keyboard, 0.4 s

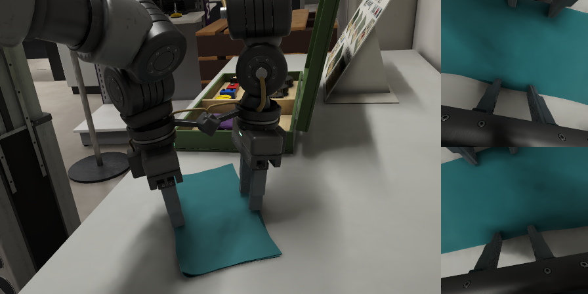R -102 335 516, 9 100 2, 22 0 -97, 45. L 20 336 546, -13 99 -3, -22 0 97, 45. Base. Camera 356, -4 41 91, 100 9 0

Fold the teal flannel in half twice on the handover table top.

R> a1 f8 L> a1 f7
